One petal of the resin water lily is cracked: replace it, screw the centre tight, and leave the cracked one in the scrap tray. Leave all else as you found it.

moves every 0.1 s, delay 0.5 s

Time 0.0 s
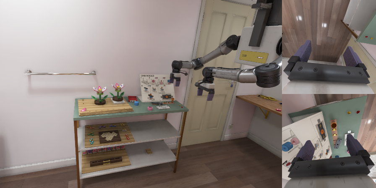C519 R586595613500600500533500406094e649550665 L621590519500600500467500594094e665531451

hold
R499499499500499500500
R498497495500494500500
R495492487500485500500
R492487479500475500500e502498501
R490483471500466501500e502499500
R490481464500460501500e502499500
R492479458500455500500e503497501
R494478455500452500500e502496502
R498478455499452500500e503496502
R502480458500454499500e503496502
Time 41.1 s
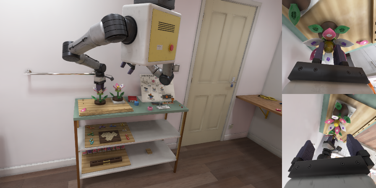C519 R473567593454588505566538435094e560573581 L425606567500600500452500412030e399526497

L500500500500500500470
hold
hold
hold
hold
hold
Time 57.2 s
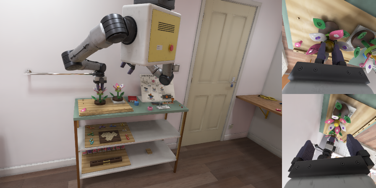C519 R472567593453588505566538435094e560573581 L425606566500600500573500568022e403540490

L501506499500441500500e511517493
L501505499500441500500e512517494
L501504499500442500500e512517494
L501503500500446500500e512515495
L500501500500466500500
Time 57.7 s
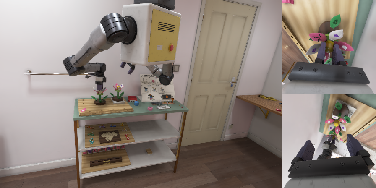C519 R472567593454588505566538435094e560573581 L425606566500600500478500597022e407547488

L500499500500486500500
L500497500
L500496500
hold
hold
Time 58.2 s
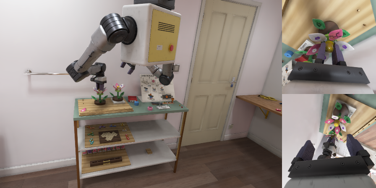C519 R473567593454588505566538435094e560573581 L425605566500600500410500543022e412554486

hold
hold
L500500501
L500502500
L500502500
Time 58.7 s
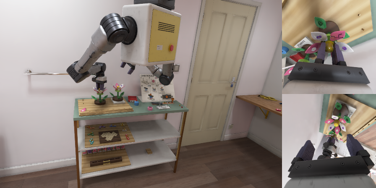C519 R473567593454588505566538435094e560573581 L425605566500600500409500540022e412554486

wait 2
L500501499500500500510
L499501497500502500508
L499501497500510500500
L500501498500522500500
L500501500500538500500
L501500500500551500500e489485505
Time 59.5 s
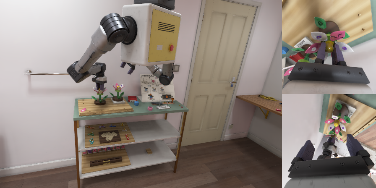C519 R473567593454588505566538435094e560573581 L425605566500600500409500540022e413554486

L500499500500557500500
L499500500500558500500
L500500500500558499500e490485506
L500500500500558500500
L500499500500558500500
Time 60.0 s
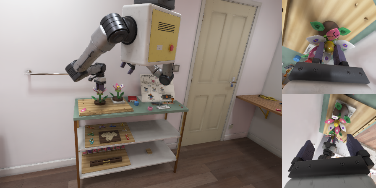C519 R473567593454588505566538435094e560573581 L425606566500600500439500579030e409551486

L500500500500558500500
L500500500500558500500e493484507
L500500500500554500500
L500499500499535500500
L500500500499514499500
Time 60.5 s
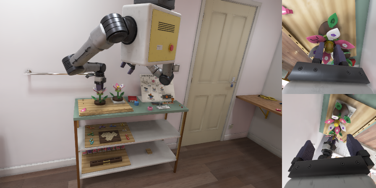C519 R472567593454588505566538435094e560573581 L425606566500600500538500593030e404543488

hold
hold
L500500500500500500470
hold
hold
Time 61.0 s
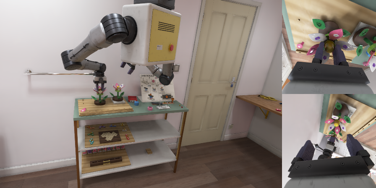C519 R473567593454588505566538435094e560573581 L425606566500600500590500544030e402538490

L500500501
hold
hold
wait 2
L500500500500498500500
L500501500500489500500
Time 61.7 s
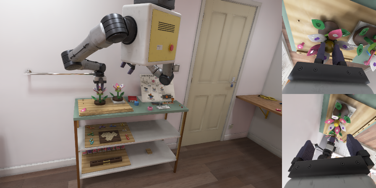C519 R473567593454588505566538435094e560573581 L425606566501600499590500544023e402538490

L501502500500478501500
L501503500500462501500
L501504500500449500500e505512495
L501505499500443500500
L501505499500442500500
L501506499500442500500
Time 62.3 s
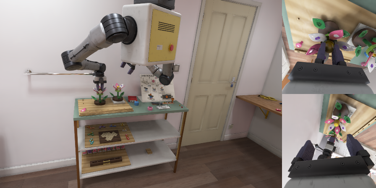C519 R472567593454588505566538435094e560573581 L425606566500600500582500557022e402539490

L501506499500441500500e510516494
L501505499499441500500e510515495
L501505499499441500500e511516495
L500504499500441500500e513517494
L500502499500445500500e513515494
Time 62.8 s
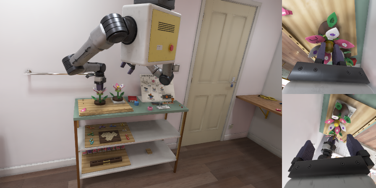C519 R472567593454588505566538435094e560573581 L425606566500600500500500600022e406546487

L500500499499464500500
L500498499499485500500
L500497500
L500496500
hold
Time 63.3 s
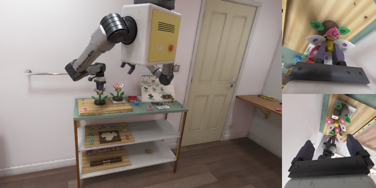C519 R473567593454588505566538435094e560573581 L425606566500600500415500552022e411553485

hold
hold
R500500500500500500460 L500490500
R499501499500500500460 L500480500
R492502496500500498460 L496472499
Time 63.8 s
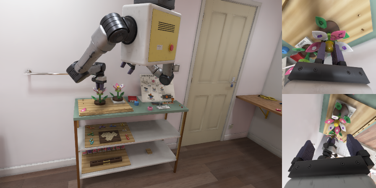C519 R473567593454588505566538435094e560573581 L425604566500600500409501540022e412554485

R483505490499500496460e484499510 L489472496500501500500
R470508484498500494460e476493522 L473478491500506500500e478487491
R463512479498500492500e466491525 L460487487500513500500e472485483
R457513476498501491500e457489524 L450494483500521500500e471484478
R455514473497501491500e452488520 L447496481500527500500e472483476
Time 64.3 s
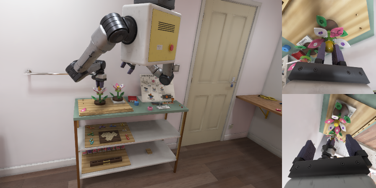C519 R472567592454589505566538435080e559573581 L425598566500600500409500541022e410552485

R455514474497500491500e450487516 L446497481500530500500e473481476
R454514474498500491500e447488510 L446497482500531500500
R454514474498500491500e446486507 L446497482500531500500
R454514474497500491500e445484504 L447497482500531500500
R455516475497500491500e447485498 L447497481500532500500
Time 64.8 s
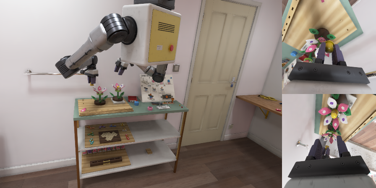C519 R454573579468595504570526434040e540568590 L405591556500600500423500564022e398545475

R458519476498501491500e450490487 L447497481500532500500
R467527480498501491500 L446496481500531500500
R478534486498500491500 L447497482500531500500
R490532493498500493500 L450497483500532500500
R497522498498500495500 L454497485501531501500
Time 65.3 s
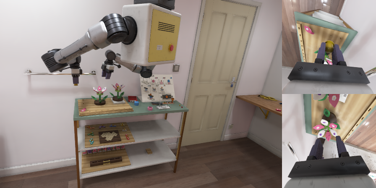C519 R432581563485599501574512434040e512561589 L379589544500600500469500595022e389536463

R501512500 L464497488500525501500
R501504500500500499500 L477499492500518500500
L490500497500510500500
hold
L500500500
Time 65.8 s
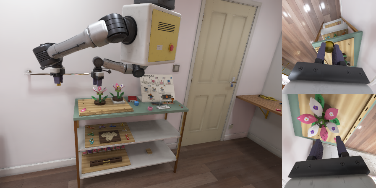C519 R422595556499600500574500433040e500561580 L353587531500600500524500597022e384528457

hold
R498500500500500500496
R491504501
R484508502
R483513502 L500499500500501500500
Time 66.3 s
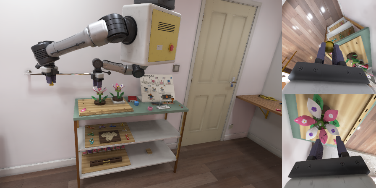C519 R423596556500600500574500433040e500561580 L348587528500600500540500592022e384527456

R487515502500500501500
R493517501 L500500500
R498517500
R500517499
R501515500
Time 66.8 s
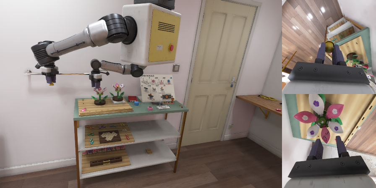C519 R417599556501600500574500433036e496560577 L348587528500600500540500591022e384527456

R500508500
hold
hold
hold
R500500501500500500497
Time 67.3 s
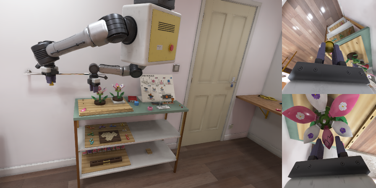C519 R416608556500600500574500433036e495561575 L348587528500600500541500591022e384527456

R500500501500500500496
hold
hold
R500501500500500500497
hold
hold
